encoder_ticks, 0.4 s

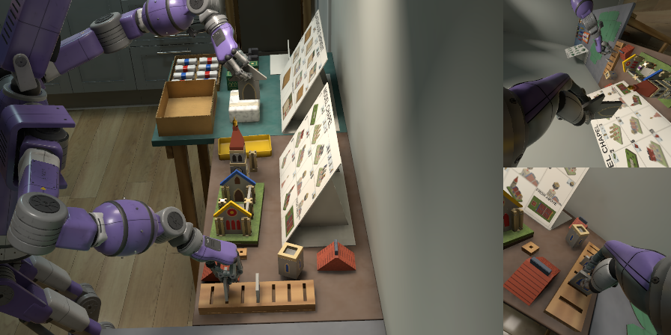R joints 94 112 -101 123 -143 35 -111, 336 -497 77, 7 0 -100, 90 -43 6, 1, tips 14 38 124, 23 54 126, 4 53 125, -10 34 65. L joints 126 3 -78 48 122 -65 -93, 612 -144 381, 54 -34 -77, 54 84 1, 1, tips 16 -38 124, 23 -54 125, 9 -54 125, -9 -34 65. Torso joints 454. Base. Camera -103 -1550 1166, 37 74 -57, 87 -49 -7
3114,3322,902,3447,424,2445,783,1,14,38,124,23,54,126,4,53,125,-10,34,65,3480,2084,1158,2592,3437,1306,991,1,16,-38,124,23,-54,125,9,-54,125,-9,-34,65,454,0,0,2048

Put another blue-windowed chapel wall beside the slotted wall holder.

3118,3313,884,3439,399,2439,803,0,19,66,111,20,40,120,5,39,118,-10,34,65,3480,2085,1158,2592,3437,1305,991,0,19,-65,111,21,-41,119,6,-41,118,-9,-34,65,454,0,0,2048
